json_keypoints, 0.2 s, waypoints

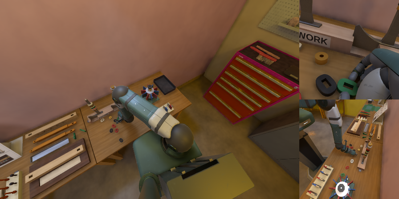R 481 307 -3, -1 45 -89, 100 2 0, 13, tips 18 25 107, 18 64 108, 7 44 70. Base. Camera 5 150 978, 51 -18 -84, -33 -94 0
{"arm": {"points": [481.8, 252.1, 103.8, 463.9, 306.2, -3.1, 497.3, 307.0, -3.1], "thumb": [17.8, 25.5, 106.7], "index": [17.5, 64.3, 108.1], "middle": [6.6, 43.6, 69.6]}, "base": [0.0, 0.0, 0.000]}

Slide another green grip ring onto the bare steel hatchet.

{"arm": {"points": [484.3, 256.5, 122.9, 467.3, 309.0, 15.2, 497.9, 310.1, 15.2], "thumb": [17.0, 26.9, 106.3], "index": [17.7, 61.7, 107.1], "middle": [6.6, 43.6, 69.1]}, "base": [0.1, 0.0, 0.000]}
